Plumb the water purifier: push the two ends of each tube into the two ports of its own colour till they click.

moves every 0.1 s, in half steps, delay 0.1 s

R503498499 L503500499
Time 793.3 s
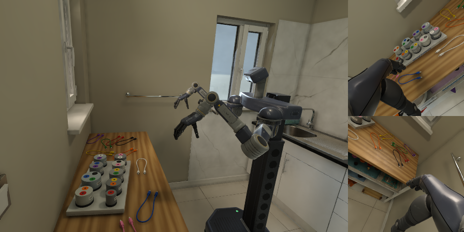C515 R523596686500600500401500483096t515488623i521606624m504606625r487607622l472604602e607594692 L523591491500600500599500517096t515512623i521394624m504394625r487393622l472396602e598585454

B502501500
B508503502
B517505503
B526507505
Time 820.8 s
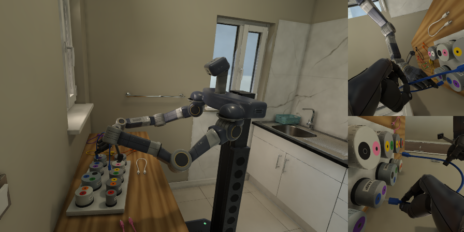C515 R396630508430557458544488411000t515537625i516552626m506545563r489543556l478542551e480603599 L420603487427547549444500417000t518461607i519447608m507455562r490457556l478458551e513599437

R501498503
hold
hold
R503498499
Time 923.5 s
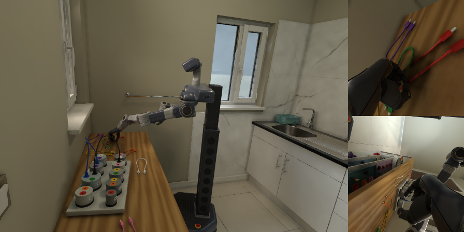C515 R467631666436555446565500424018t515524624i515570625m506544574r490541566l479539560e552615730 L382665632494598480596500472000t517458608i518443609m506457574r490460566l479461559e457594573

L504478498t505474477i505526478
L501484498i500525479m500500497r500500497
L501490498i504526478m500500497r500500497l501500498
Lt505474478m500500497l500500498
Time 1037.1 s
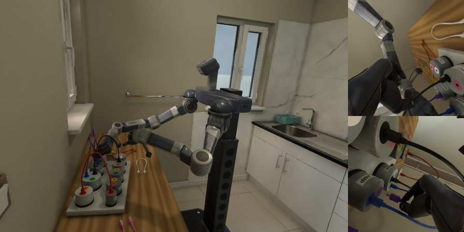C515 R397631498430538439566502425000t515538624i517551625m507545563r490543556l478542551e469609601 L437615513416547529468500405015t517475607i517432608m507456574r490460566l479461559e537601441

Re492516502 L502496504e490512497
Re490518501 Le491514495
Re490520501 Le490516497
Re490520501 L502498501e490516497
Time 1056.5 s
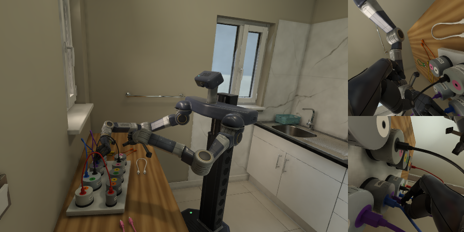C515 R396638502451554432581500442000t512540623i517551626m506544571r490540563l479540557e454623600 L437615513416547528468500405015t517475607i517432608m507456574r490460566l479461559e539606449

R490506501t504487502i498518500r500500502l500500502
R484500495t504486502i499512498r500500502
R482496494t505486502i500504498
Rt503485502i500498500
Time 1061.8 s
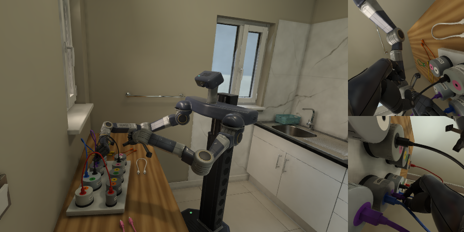C515 R395638501451553431581499441000t512550623i519557626m506546563r490543556l478542551e454623598 L437615513416547528468500405015t517475607i517432608m507456574r490460566l479461559e539606449

R493510505t504502498i500489495m500498503r500500503l501498502
R493510505t503485501i498502499m500498508r500498505l501498506
R496510507t502478502i497508500m500499509r500497508l501498507
R506504510t503477501i498510500m500500507r500499504
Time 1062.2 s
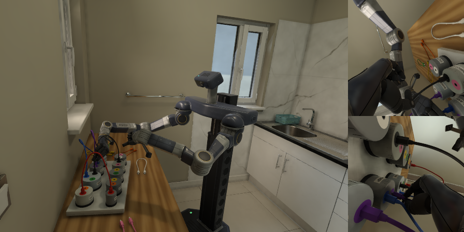C515 R394638501451555432581499441000t514545623i517558625m506543568r490542560l479540555e453622597 L437616512416547528468500405015t517475607i517432608m507456574r490460566l479461559e539606449

R512498516t501479501i498509501m500500505r500500502l500499504e502500517
Rt501481500i498507500m500500502r500500502
Rt501483501i499502500m500500502r500499503
R496496514i500499500
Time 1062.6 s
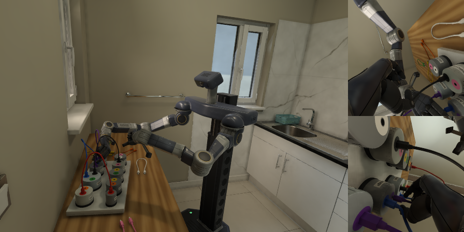C515 R397639501451555432581500442011t515530623i515568625m506543574r490541564l479539560e454623600 L437615512416547528469500405015t517475607i517432608m507456574r490460566l479461559e539606449

Rt501487501i500497500
Rt502488501
Rt502489502
hold
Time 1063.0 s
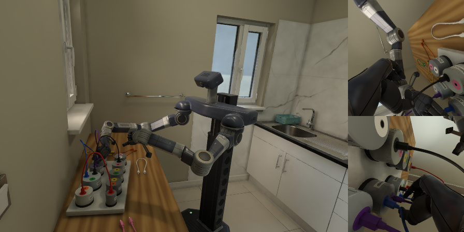C515 R397638501451555432581500442014t514526623i515566625m506543575r490540566l479539560e454623600 L437615512416547528468500405015t517475607i517432608m507456574r490460566l479461559e539606449

Rt503491502
hold
Rt503493501
Rt503494501
R494494510t502504500i501495500
R498488508t501505500
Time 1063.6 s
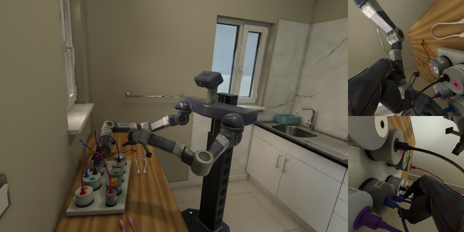C515 R397638502451555432581500442014t514525624i515566625m506543575r490540566l479539560e454623600 L437615512416547528468500405015t517475607i517432608m507456574r490460566l479461559e539606449

R499488506t501505500
Rt501503500i500495500
Rt501502500i500495500
R501494505t500502501i500495500
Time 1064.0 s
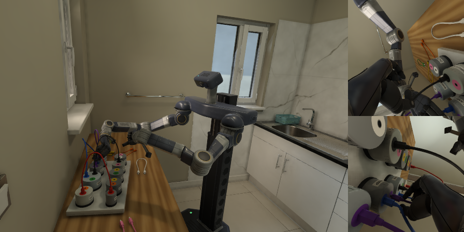C515 R396637502451555432581500441003t514534624i516561626m506544575r490540566l479539560e454622600 L437616513416547528468500405015t517475607i517432608m507456574r490460566l479461559e539606449

Rt501502501i500500499
Rt501502501i500501500
Rt501504500
R501498503t501505500
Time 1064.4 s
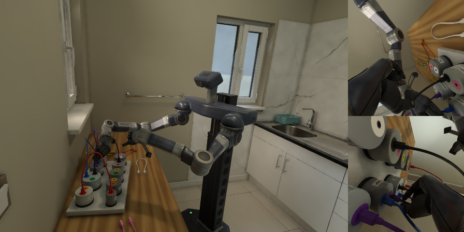C515 R396637502451555432581500441000t514538624i516560626m506544575r490540566l479539560e454622601 L437615513416547528468500405015t517475607i517432608m507456574r490460566l479461559e539606449

Rt501505500
Rt501505500
Rt501505500
hold
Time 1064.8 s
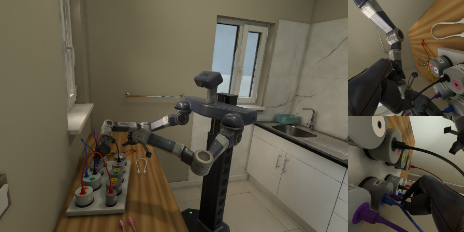C515 R396637503451555432581500441000t514542625i515561626m506544575r490540566l479539560e454622601 L437615513416547528468500405015t517475607i517432608m507456574r490460566l479461559e539606449

Rt501505498i501491498m500500499l500500499
Rt502507497i502488497m500500497r500500498l500501498
Rt502509497i502487497r500500497l501500497
Ri502488497m500500497l501500497
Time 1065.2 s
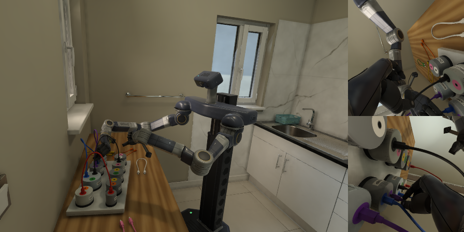C515 R396637503451555432581500441000t514543625i515560626m506544574r490540566l478539559e454622601 L437616513416547528468500405015t517475607i517432608m507456574r490460566l479461559e539606449

Rm500500497r500500497l501500497
Rm500500497r500500497
Rm500500497r500501498
R501506498l500501499
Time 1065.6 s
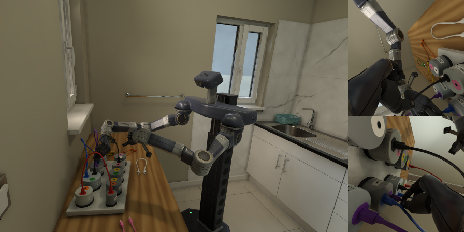C515 R396636503451555432581500441000t514542625i516559627m506544570r490540561l479539555e454622601 L437616513416547528468500405015t517475607i517432608m507456574r490460566l479461559e539606449

R501514498l500501500
R502522497m500500501
R500528496r500500501
R500528496
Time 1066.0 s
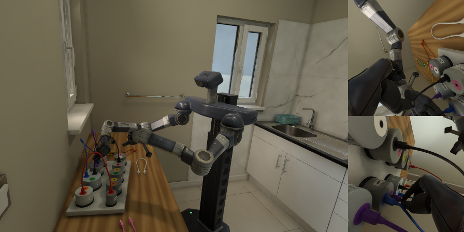C515 R396637502450554432581500441000t512542625i515559627m506544568r490541561l479540555e454623600 L437615513416547528468500405015t517475607i517432608m507456574r490460566l479461559e539606449

hold
hold
hold
hold
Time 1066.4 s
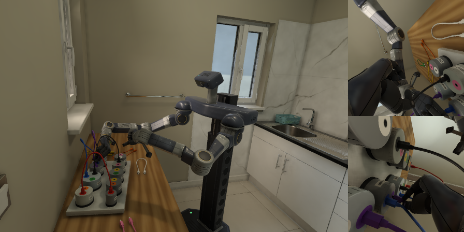C515 R396639502451554432581500441000t509543625i516559627m506544569r490541562l479540555e454624600 L437615513416547528468500405015t517475607i517432608m507456574r490460566l479461559e539606449

hold
R497512501l500500501
R497508501t507506498i502491497m500500501r499500501
Rt506496500i500498498m500500502r500500502l500500502
Rt506487500i500505499m500500502r500499503
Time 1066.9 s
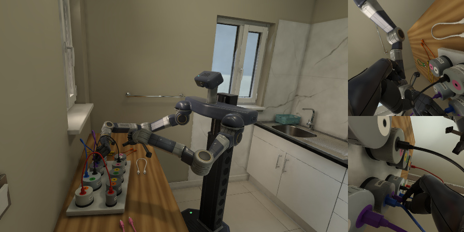C515 R396638502451554432581500441000t510542624i516559626m506544570r490541562l479540556e454623599 L437615513416547528468500405015t517475607i517432608m507456574r490460566l479461559e539606449

R500508500503506499500t505485500i500506499m500500502r500499503l500500502
R500506500503512499500t503484500i499507500m500500502r500500502
R498504499502518501500t503485500i499506500m500500502r500500502
R497500501500524500500t504486500i500503500r500500501l500499501e507506520
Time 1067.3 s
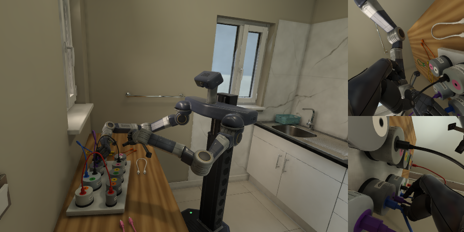C515 R397639501448555435578500437006t513534623i515565625m507544573r490540565l478540558e455624600 L437615512416547528468500405015t517475607i517432608m507456574r490460566l479461559e539606449

R496498502500524500500t504487501i499500500m500500501
R495498504500524500500i500499500
R495498504497526501500t503489502
R497496505497526501500
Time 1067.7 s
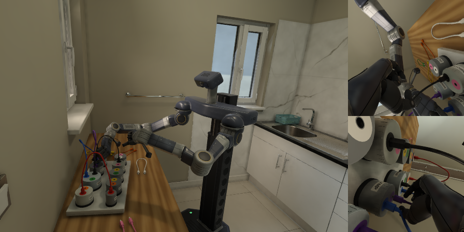C515 R396639500437556446566501425012t515528623i515567625m507544574r490540566l478539559e456625604 L437615512416547528468500405015t517475607i517432608m507456574r490460566l479461559e539606449

R497496505500524500500i500499500
R498496503500522500500
R500496504500520500500t502493502
R501494505499516502500e498490508
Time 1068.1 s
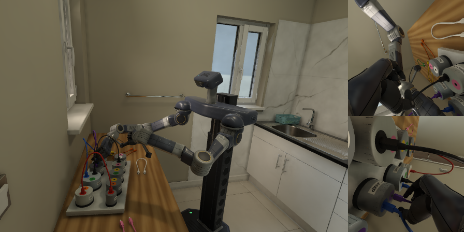C515 R395639499428555458551501414015t515525624i515566625m507544574r490540566l478539559e456625606 L437616512416547528468500405015t517475607i517432608m507456574r490460566l479461559e539606449

R500494507497510501500
Rt503495501
Rt502496500
Rt502496500
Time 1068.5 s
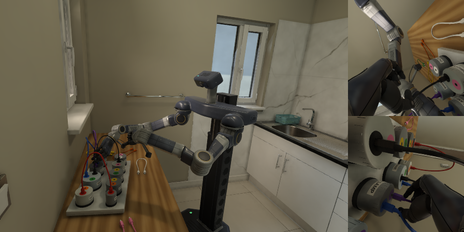C515 R395638500426555460547500412014t516525625i515566625m507544574r490540566l478539559e456624607 L437616512416547528468500405015t517475607i517432608m507456574r490460566l479461559e539605449

Rt502496500
Rt502496500
Rt501496501
R506494506t500504500i501495500
R513488505t499505500i500495500
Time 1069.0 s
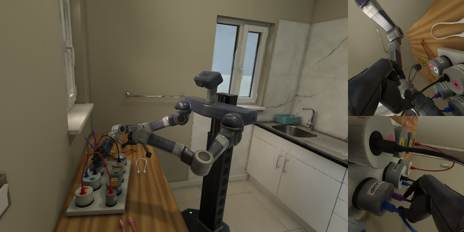C515 R395638500426555460547500412012t516528625i515566625m507544574r490540566l478539559e456624607 L437616512416547528468500405015t517475607i517432608m507456574r490460566l479461559e539605449

R513486505t500506500i500495500
R510490503t500504500i500495500
Rt500504500i501495500
Rt500505500i501495500
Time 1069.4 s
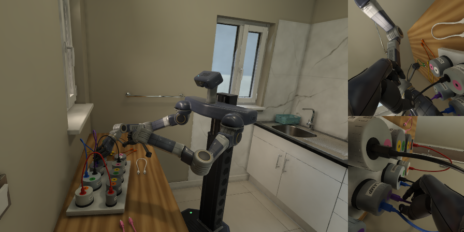C515 R397637501426555461547500412003t515534625i516560626m507544574r490540566l478539559e456623609 L437615513416547528468500405015t517475607i517432608m507456574r490460566l479461559e539606449

Rt500505500i501494500
Rt500505500i501494500
Rt500505500i500499500
Rt500507500i500499499
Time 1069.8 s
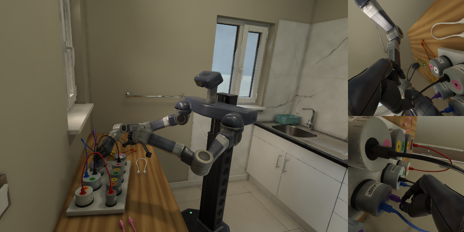C515 R397637500426555461547500412000t515537625i516556627m507544574r490540566l478539559e456623608 L437615513416547528468500405015t517475607i517432608m507456574r490460566l479461559e539606449

Rt500509499
Rt501508498i501492498
Rt502516494i503481494m500500498r500500498l501500499
Rt503524490i505473489m500500497r500500497l501500497
